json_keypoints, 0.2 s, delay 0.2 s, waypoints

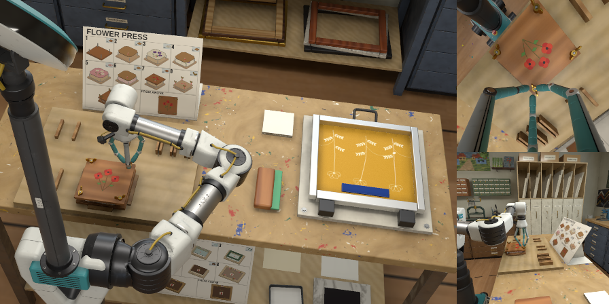R 524 -27 97, 0 0 -100, 96 26 0, 17, tips 0 -15 199, 13 8 200, -13 7 199. Base. Camera -651 -411 1695, 62 3 -78, 12 -99 6
{"arm": {"points": [523.6, -27.3, 217.3, 506.0, -31.6, 97.2, 541.9, -21.7, 97.4], "thumb": [0.0, -15.3, 199.1], "index": [13.2, 7.5, 199.7], "middle": [-12.7, 6.9, 199.3]}, "base": [0.0, 0.0, 0.000]}

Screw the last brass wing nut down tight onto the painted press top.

{"arm": {"points": [527.1, -29.1, 217.3, 523.2, -46.6, 97.2, 529.7, -10.0, 97.4], "thumb": [0.0, -14.6, 199.1], "index": [13.3, 7.8, 199.8], "middle": [-13.5, 7.7, 199.2]}, "base": [-0.8, 0.1, 0.000]}
